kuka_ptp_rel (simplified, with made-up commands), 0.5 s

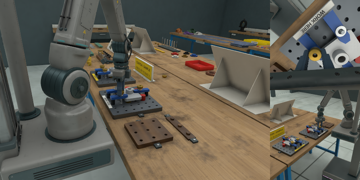R joints -32 17 9 135 -5 29 -96, 324 222 84, 0 0 -100, 63 78 0, 30. Torso joints 541. Base. Camera 10 -590 460, 40 83 -39, 91 -42 3

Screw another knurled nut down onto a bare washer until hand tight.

PTP_REL {A1 -11.47, A2 -0.18, A3 -12.81, A4 -0.09, A5 7.72, A6 -0.14, A7 42.33}
GRIP(0.1)
